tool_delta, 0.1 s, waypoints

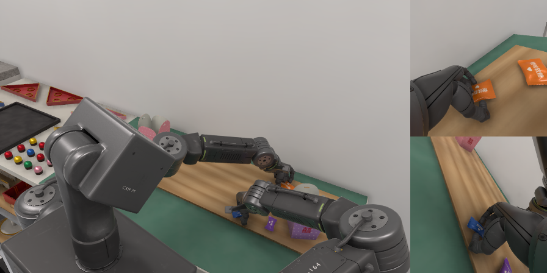R 141 728 662, 0 100 1, -10 -1 99, 13, tips 14 21 90, 14 57 91, 5 36 61, -8 34 55, -18 33 49. L 305 727 791, 22 95 -22, -66 -2 -75, 25, tips 13 -14 90, 13 -68 91, 5 -36 62, -8 -34 55, -18 -33 50. Base. Camera 734, 3 56 83, 100 -5 0

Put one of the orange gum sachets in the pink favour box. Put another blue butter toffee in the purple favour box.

R498500494499499499487t501503499i501495499m500500497r500500497l500500497 L501501502499530500484t500498499i500504499m500500495r500500496l501500496 B500500500
